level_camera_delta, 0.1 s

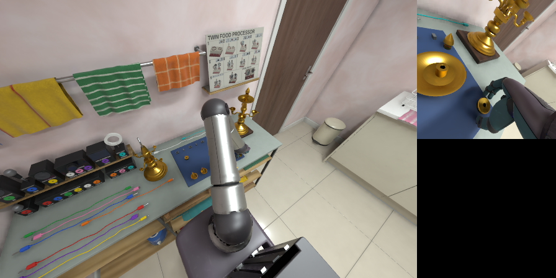R 225 812 599, 0 100 0, 55 -1 83, 48, tips 15 15 125, 24 78 125, 6 78 125, -10 40 66, -21 39 60. Base. Camera 1655, 0 74 68, 100 0 0

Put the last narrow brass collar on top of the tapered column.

R500501500500500500493t500506500i500495500m500495500l500500500 B500500500
